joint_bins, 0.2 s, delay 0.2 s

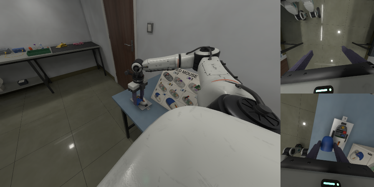R joints 102 75 -114 100 -89 77 29, 421 -436 80, 0 1 -100, -9 -100 -1, 55. L joints 135 33 -119 57 -58 108 -161, 519 318 420, 0 0 -100, 0 100 0, 128. Torso joints 366. Base. Head -52 40. Camera 122 -67 545, 47 -61 -64, -79 -61 0

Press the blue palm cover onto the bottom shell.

124 121 129 106 133 126 120 104 128 128 128 129 128 128 128 255 128 128 128 128 128 128
